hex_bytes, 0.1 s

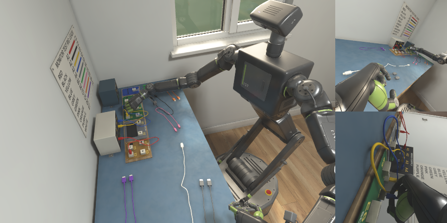R -361 857 1058, -88 47 6, -13 -13 -98, 1, tips 14 35 106, 18 57 110, 7 45 63, -10 44 56, -22 41 51. L 215 762 352, 14 50 85, 99 0 -16, 16, tips 17 -25 106, 17 -68 108, 6 -44 74, -10 -40 66, -22 -39 60. Base. Camera 898, -6 65 76, 100 9 0

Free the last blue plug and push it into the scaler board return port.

80B7FA7F07F97E1800FFF800800800800800800800800800800800800800800800800800800800800800D5A800800800800800800800800800800800800800800800800800800
